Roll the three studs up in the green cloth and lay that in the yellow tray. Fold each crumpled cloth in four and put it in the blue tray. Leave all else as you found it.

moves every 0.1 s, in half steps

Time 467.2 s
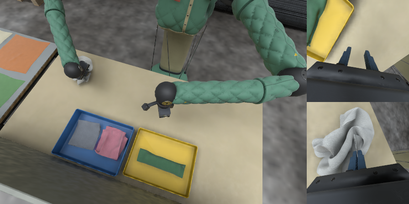C567 R394704395491580559553454571003e365622480 L519671308500600500489500599041e645609322

hold
R502496500
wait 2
R502478492489500495500 L506496501500502502500
R502458484478500490500 L507494504501504502503
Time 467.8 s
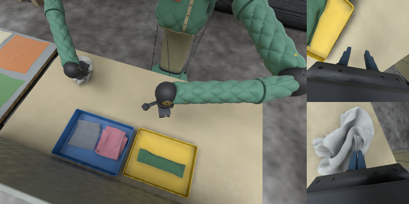C567 R394702394492582556552455573003e364622481 L519671308499600500490500599041e645609322

R501444482472500487500 L511490507501504504500
R501438482470498486500 L513488507500506506504
R502432482470498486500 L513488507502506507500
R506430485474498489500 L513486507504506509500
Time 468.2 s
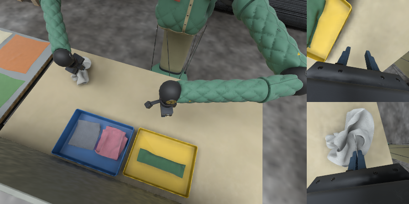C567 R394690390500593537548467582003e363615491 L521669309496600502494498600045e649609323

R505430489478498490500 L512484509503508511500
R504426491478498490500e497472526 L516482510503510513504e525502508
R506422491478498490500 L515480512502510515500
R508420492480496491500 L517478513504510516500
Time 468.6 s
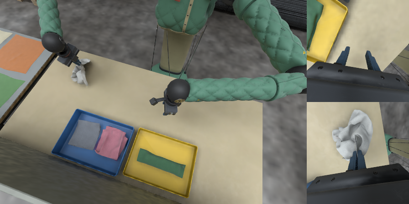C567 R395675388506598521545478587003e363609499 L523665311486599504501496600049e657609326

R510422492484496492500 L517478515504510516500
R511426490485498492500 L515478514502508515503
R514426487485496492500 L514480512502508515500
R516424487487496495500 L514480512502508515500
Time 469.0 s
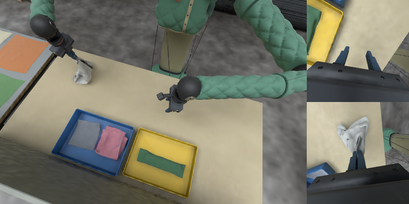C567 R397661386511599511542485590003e363605504 L526662314477597507508494600052e665611329

R520426486489498495500 L515480512502508515500
R524424486489498495500 L515480514502508515500
R529422485489496495500 L515482514503508513500
R531424483489496495500 L513480514502508515503
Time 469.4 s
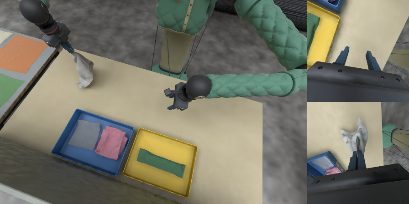C567 R402643382515599501539493592003e362603503 L529658316466593511515493599052e672613332

R534428480491498496500e496488466 L513480514502508515500
R538430479491498496500e496490460 L513480514502506515504e519508513
R540434479493498496500 L514482512501506513500e518500511
R542442482495498497500 L511482513501506513500e516504510
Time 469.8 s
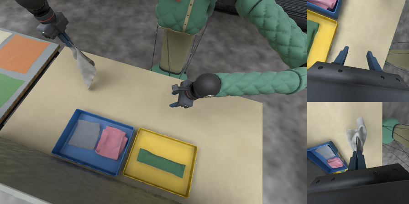C567 R409628377518598495537498593003e362601498 L531654319457589515521494598056e678613336

R542448482495498497500 L509486513501506511500
R544452480497498497500 L509484513501504511500
R553458478499498498500 L509486513501504511500
R562462476499498498500 L510486511501504511503
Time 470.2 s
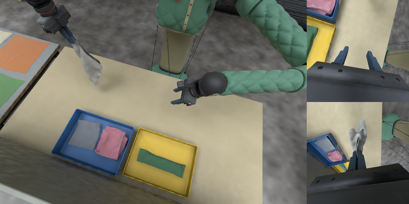C567 R418618372520598493535499593003e362600488 L533651321451585517525495597056e683615339

R567462474497498497500 L510488511499504510500
R573462471497498495500e507496423 L507486512499504510500
R580466471e511492414 L507486514501504511500
R582468469499498498500 L507488512501504511500
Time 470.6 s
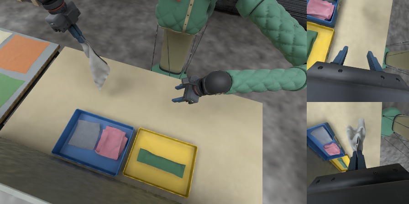C567 R431612367522597492534500594003e363599474 L534649323446582519528497596059e687615341

R582470469499498498500 L508488510499504510500
R582470469499498498500 L507490512500504508500
R580472471499498498500e520494414 L505488512500502508500
R575474474e522490421 L506488510500502508500
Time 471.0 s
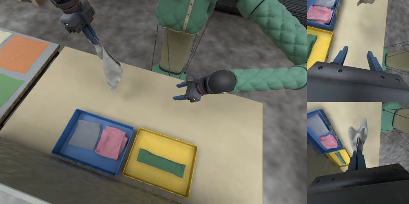C567 R450606359524597492533500594003e366598457 L535647325441578520531498595059e690616344

R568476476499500498500 L506490510500502508500
R561478480 L506490510500502506500
R549484486499498498500 L504494509501502504500
R536486488 L502494507501502504500
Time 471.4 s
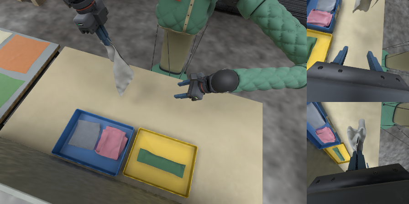C567 R464602354525596492533500595003e371596444 L536645327437575522532499595059e692617346

R520492495499500498500
hold
hold
hold
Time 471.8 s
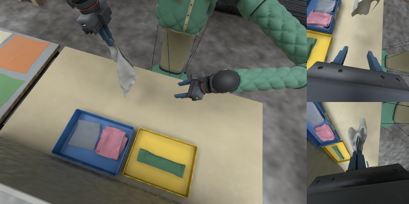C567 R466601352526596491533500594003e371596442 L536645327436574522533500595059e693618346

L500496502
hold
R498498501
L500498502
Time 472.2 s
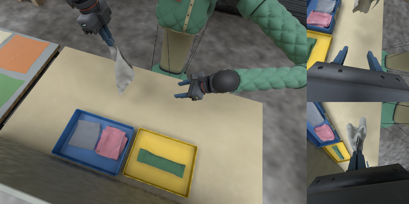C567 R466601352526596491533500595003e371596442 L536645327436574522533500595059e693618346

R499498504
hold
L500496502
hold
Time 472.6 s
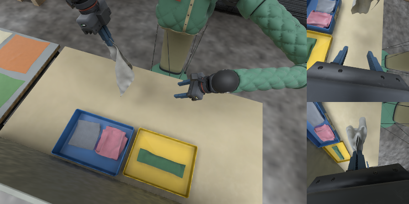C567 R466601353526596491533500594003e371596442 L536645327437574522533500595059e693618346

hold
hold
hold
hold
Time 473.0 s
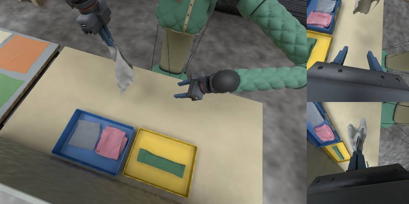C567 R466601353526596491533500594003e371596442 L536645327436574522533500595059e693618346

hold
hold
hold
hold
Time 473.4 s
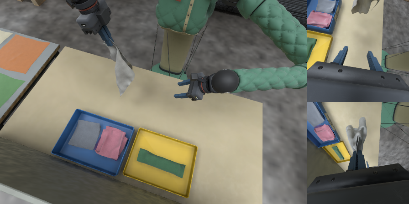C567 R466601353526596491533500594003e371596442 L536645327436574522533500595059e693618346

hold
hold
hold
hold
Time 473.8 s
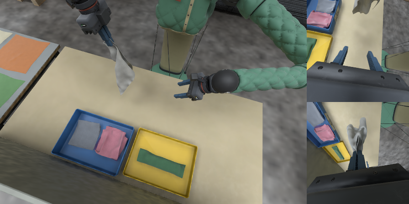C567 R466601353526596491533500595003e371596442 L536645327436574522533500595059e693618346

hold
hold
hold
hold
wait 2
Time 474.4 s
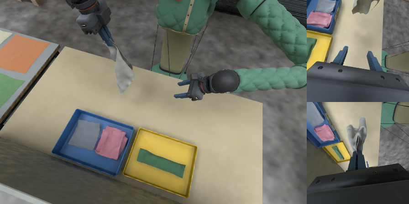C567 R466601353526596491533500594003e371596442 L536645327436574522533500595059e693618346

L488482505502500507500
L475466508504500516500
L466454512507500522500
L462450513508500527500
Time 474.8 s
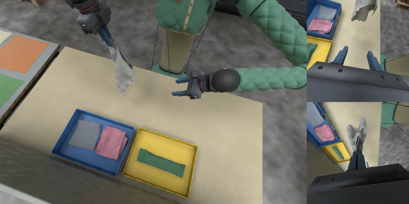C567 R466601353526596491533500594003e371596442 L532641328431569524533500595059e691619345

L458446512509500529500e482524491
L460448511510500527500e476518488
L468456511507500520500e480524491
L477466511506500518500e481526493
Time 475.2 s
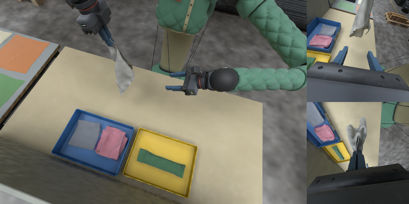C567 R466601353526596491533500595003e371596442 L523629330419551528533500595059e689623344

L486480507
hold
hold
hold
hold
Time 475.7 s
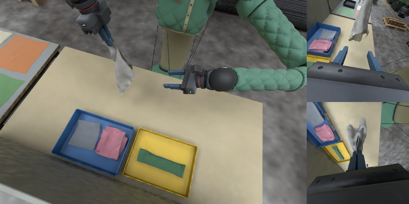C567 R466601353526596491533500594003e371596442 L521627331417547529533500594059e688624344

hold
hold
L501498502
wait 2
R501488502497500495500 L500502508501500504500
R501478502495500488500 L497506512504500509495
R499472504494500482500 L494510515505500514500
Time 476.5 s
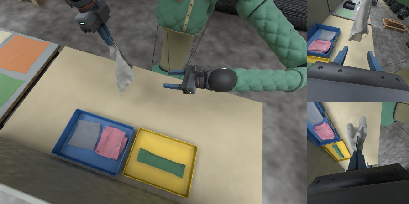C567 R466599353530595489533500594003e371596444 L521628332415544530533500594059e688626345

R500470502493500480500 L494512515504500516491
R500466502491500477500e495510519 L494516517506500518500
R501462502492500475500e492508523 L493514519506500518496
R501462502492500473500e493516519 L493516519506500518500e492530506
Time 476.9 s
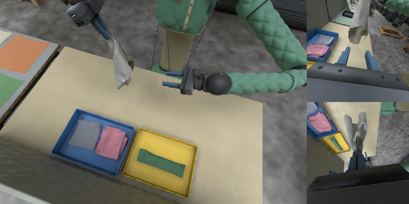C567 R466592353545588484533500594003e369598449 L519631335410532531533500594046e690634348

R500462502490500473500 L493518519507500520496e496556517
R501464502490500475500 L496516517507498520500e490572524
R501464502491500477500 L495516519506500518496
R501468502493500478500 L496512517506500518500
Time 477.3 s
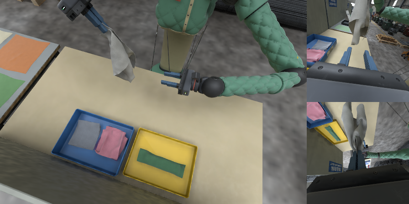C567 R465585353560577479533500594003e367600455 L518635338407517532533500595038e690645353

R501470502493498480500 L494512515504500516500
R503476503494498484500 L495510511503500511500
R502480500497500489500 L498506508504500509500
R502488500498500493500 L500502506
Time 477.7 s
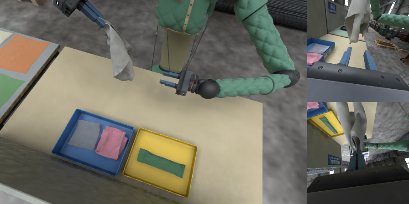C567 R465580353569568476532500595003e366603458 L517638341406508533533500595038e689654357

hold
hold
hold
hold
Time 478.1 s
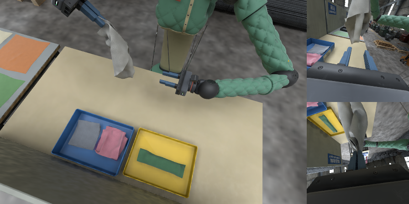C567 R465580353570567476532500595003e366603458 L517638341406507533533500595038e689655357

hold
hold
R505496503
hold
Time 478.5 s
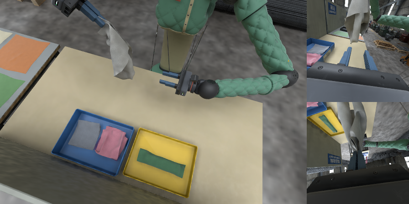C567 R465580353570567476532500595003e366603458 L517638341406507533533500594038e689655357

hold
hold
hold
hold
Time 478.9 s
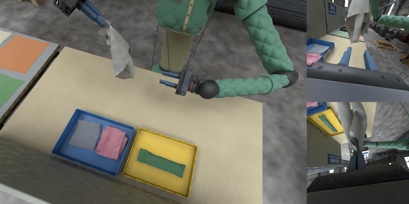C567 R466580353570567476532500595003e366603458 L517638341406507533533500594038e689655357

hold
hold
hold
hold
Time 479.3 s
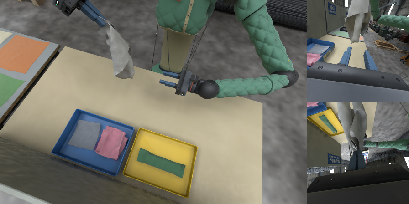C567 R466580353570567476532500595003e366603458 L517638341406507533533500594038e689655357

hold
hold
hold
hold
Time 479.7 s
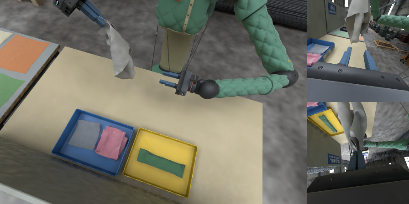C567 R466580353570567476532500595003e366603458 L517638341406507533533500594038e689655357

hold
hold
hold
hold
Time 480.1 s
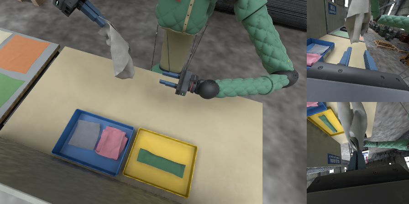C567 R466580353570567476532500595003e366603458 L517638341406507533533500594038e689655357

hold
hold
hold
hold
hold
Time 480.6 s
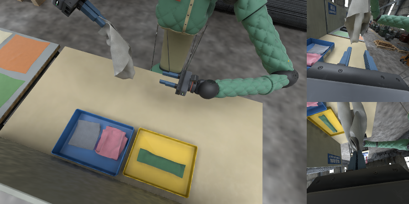C567 R466580353570567476532500595003e366603458 L517638341406507533533500594038e689655357

hold
hold
R501500502500506500500 L496496501
R501506502500514502500 L490496499498500500497
R501508502500520502500 L486494499
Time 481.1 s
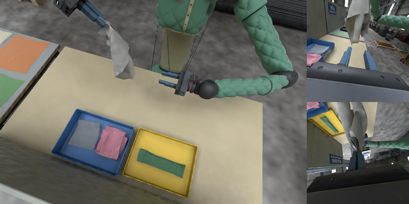C567 R466581353569567472537500593003e366603460 L516638341406507533533500594037e687655356

R503508503500522502500 L486492499499500498500
R503510503500524500500 L484494498
R502512500500524500500 L482494498499500496500
R502512500500526500500 L480492497e475488475
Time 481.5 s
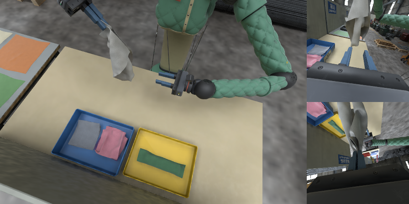C567 R466584353562568461553500585003e365602465 L512637340406509533533500594035e684654352

R501512502498526500500 L481492495499500498500
R503512503498526500500 L483492496499500498500
R503512503500526498500 L484490498499500498500
R503512503500526498500 L482490498499498498500
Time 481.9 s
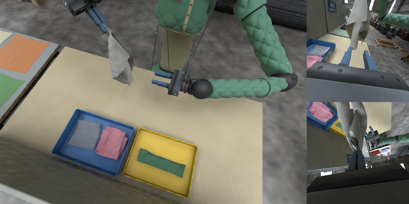C567 R466587352554567449568500573003e364601470 L507636339406512533533500594035e680651348

R503512503500524500500 L482492498499498496500
R502510500500526500500e500492502 L483488496
R504512501500528500500 L481490495499500498500
R503512503500528502500 L480488497499500498500
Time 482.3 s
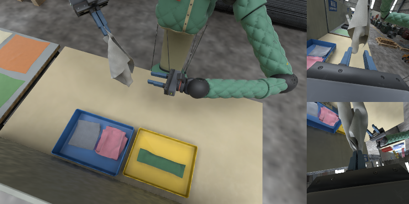C567 R466590353544567440581499558003e363600472 L502634338406514532532500595035e676648345

R503514503500528502500 L482488498499500496500
R503512503500524500500 L483488496
R504510501500522500500 L484490496499500498500
R504506501500518502500 L490492499
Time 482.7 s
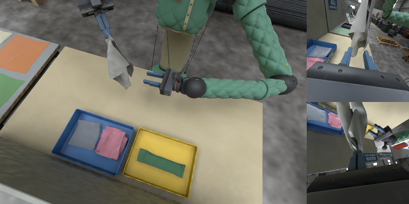C567 R466594353531567433591500542003e363599471 L498633336407517532533500595035e671646341

R503504503500514502500 L494492500
L498494500
R503498503
hold
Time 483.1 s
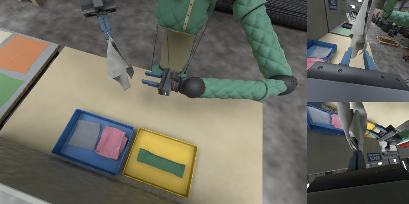C567 R466595353527567431593500536003e364599471 L497632336407517532533500595035e670645340

hold
hold
hold
hold
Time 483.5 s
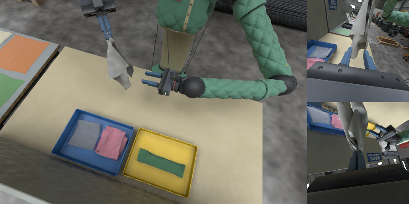C567 R466595353527567431593500536003e364599471 L497632336407517532533500595035e670645340

hold
L504496501
hold
hold
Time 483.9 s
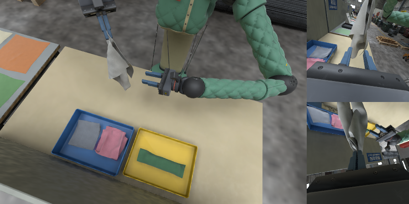C567 R466595353527567431593500536003e364599471 L497632336407517532533500595035e670645340

hold
hold
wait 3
L492498506500500500497e486496490
L481498512500498500500e477496486
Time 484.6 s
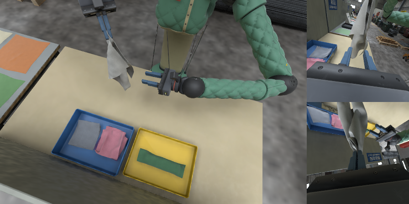C567 R466595353527567431593500536003e364599471 L497632336407517532533500595035e670644340

L470498513e469496482
L466496514500496500494e463498482
L467496514e467496483
L470496513500496500500e467492483
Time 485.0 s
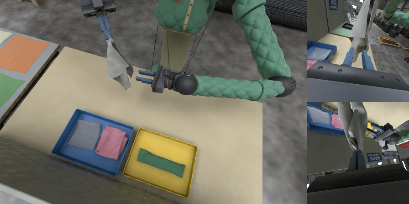C567 R465595353527567431593500536003e364599470 L489632339406517530530500595026e664642336

L472496512500494500500e471492484
L475496510498492500500e475484483
L475496508498492500500e476476481
L477496509500492500500
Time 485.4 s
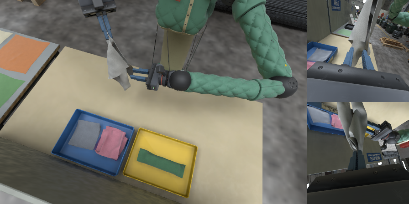C567 R466595353527567431593500536003e364599470 L482632341405517525526500597026e660636332

L480498507500490500500
L482496506500488500500
L486496505500486498500e484450482
L490494506500486498500e485460486
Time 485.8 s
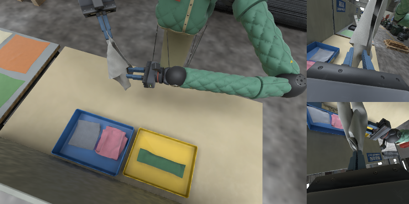C567 R465595353527567431593500536003e364599470 L478632341403517517518500598026e657625328

L492494508500486500500e487500495
L493492511500484500500e483562508
L494490509500484500500e480588515
L493486502500488502500e479564511
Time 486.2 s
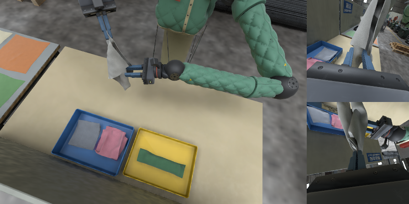C567 R466595353527567431593500536003e364599470 L476631342402518508508500600026e654635330

L493484502500492502500e481530503
L493480502e482510498
L493474502500498500500e483500494
L495476503500498500500e487494493
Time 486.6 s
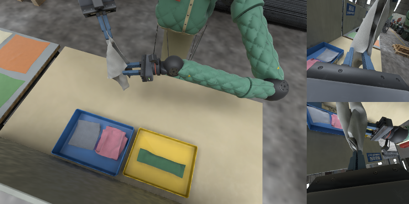C567 R465595353527567431593500536003e364599470 L473627342402518503503500600026e651640330

L497480503
hold
hold
L504498501
